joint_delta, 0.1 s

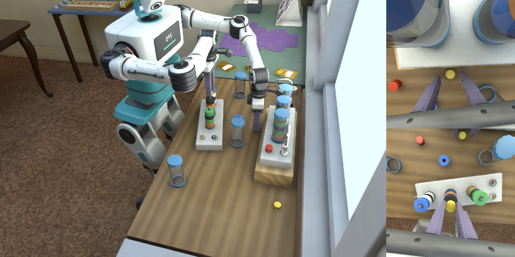R joints 95 8 -90 111 -85 89 -83, 311 32 179, 0 0 -100, 9 -100 0, 25. L joints 87 9 -107 66 -86 73 -107, 532 40 44, 0 0 -100, 27 -96 0, 50. Torso joints 350. Base. Camera 795 -985 946, -38 65 -66, 89 45 -7

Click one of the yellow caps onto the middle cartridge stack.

R497501497503496498501475 B500500500
